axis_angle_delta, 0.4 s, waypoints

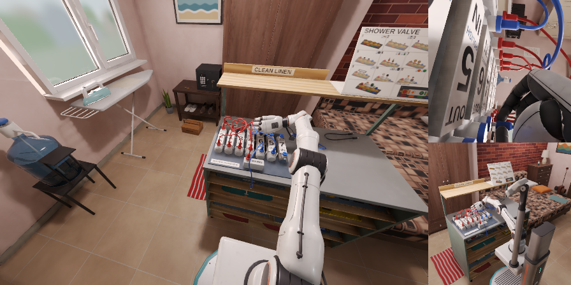R 811 112 952, 48 72 -50, -77 62 17, 0, tips 19 53 153, 26 80 157, 9 63 89, -15 61 80, -31 59 72. Base. Head 14 43. Camera 22 175 1541, 71 17 -69, 23 -97 0

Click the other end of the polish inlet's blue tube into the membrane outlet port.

position: 0.1 0.1 -0.7; rotation: -0.63 0.78 0.01 1.2; gripper: 0.0; thumb: 0.9 2.3 -1.1; index: 0.5 -2.3 -1.5; middle: 0.0 0.0 0.0; ring: 0.0 0.0 0.0; little: 0.1 0.0 0.1
base: 0.0 0.0 0.0
